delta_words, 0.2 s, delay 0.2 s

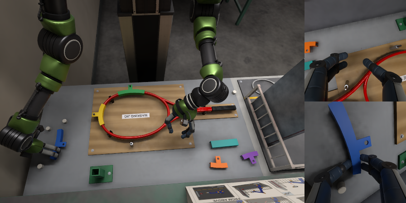R -427 810 156, 35 93 -6, 92 -35 -15, 17, tips 0 -16 145, 12 18 146, -12 18 147. L 119 683 217, -12 88 -45, -96 0 27, 34, tips 0 26 146, 12 -25 147, -12 -25 147. Base. Camera 825, 2 89 46, 100 -2 0

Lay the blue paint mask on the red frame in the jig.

R right 43 up 72 away 9 tipnear 5 cw 18 tipright 4 close 15t500508497i500494498m500494498 L open 1t500499500i500501500m500500500 B500500500
